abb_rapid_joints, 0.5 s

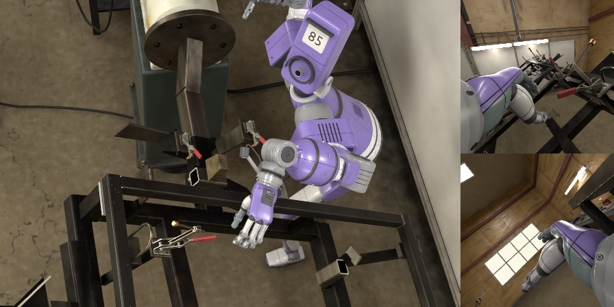R joints 56 121 49 137 -103 64 -28, 309 -159 1514, 80 60 1, 57 -76 32, 96, tips 15 -12 123, 21 106 124, 4 106 125, -13 107 122. L joints 32 137 21 74 -101 82 -100, 424 552 1497, 54 31 -78, -7 -91 -40, 46, tips 15 -17 124, 21 -78 125, 4 -77 125, -12 -78 122. Torso joints 429. Camera 700 1264 3238, -15 -47 -87, -98 18 7
T_ROB_R: MoveAbsJ [55.6,120.9,48.8,137.1,-102.6,64.4,-27.5], vmax, fine, tool0;
T_ROB_R: g_MoveTo 96.0;
T_ROB_R: Set_thumb [14.9,-12.0,123.1];
T_ROB_R: Set_index [21.1,105.6,124.2];
T_ROB_R: Set_middle [3.9,106.3,125.3];
T_ROB_R: Set_ring [-12.6,106.7,121.6];
T_ROB_L: MoveAbsJ [32.3,136.9,21.3,73.7,-101.4,81.8,-99.8], vmax, fine, tool0;
T_ROB_L: g_MoveTo 46.0;
T_ROB_L: Set_thumb [15.3,-16.6,124.1];
T_ROB_L: Set_index [21.0,-77.9,125.2];
T_ROB_L: Set_middle [4.1,-77.3,125.3];
T_ROB_L: Set_ring [-12.4,-78.1,121.6];
Set_torso [429.0];

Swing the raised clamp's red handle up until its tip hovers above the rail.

T_ROB_R: MoveAbsJ [55.5,120.8,48.7,137.3,-102.7,64.4,-27.4], vmax, fine, tool0;
T_ROB_L: MoveAbsJ [21.2,138.5,26.4,70.7,-110.9,83.4,-96.6], vmax, fine, tool0;
T_ROB_L: g_MoveTo 30.5;
T_ROB_L: Set_thumb [15.4,-24.0,124.1];
T_ROB_L: Set_index [20.9,-69.2,125.1];
T_ROB_L: Set_middle [4.1,-67.8,125.2];
T_ROB_L: Set_ring [-12.4,-68.4,121.7];
Set_torso [429.8];
